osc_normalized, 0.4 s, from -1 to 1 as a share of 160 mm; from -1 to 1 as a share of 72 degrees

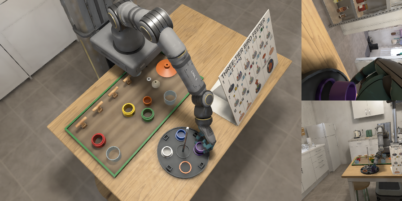R 591 -163 53, -10 -49 -87, 98 -19 0, 22, tips 13 15 104, 12 62 105, 5 38 53. Base. Camera 667 -472 1001, -35 32 -88, 76 65 -7

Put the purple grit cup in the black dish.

[-0.003, 0.001, -0.093, 0.000, 0.000, 0.000, 0.83, 0.000, 0.000, 0.000, 0.000, 0.000, 0.000, 0.000, 0.000, 0.000, 0.000, 0.000, 0.000]
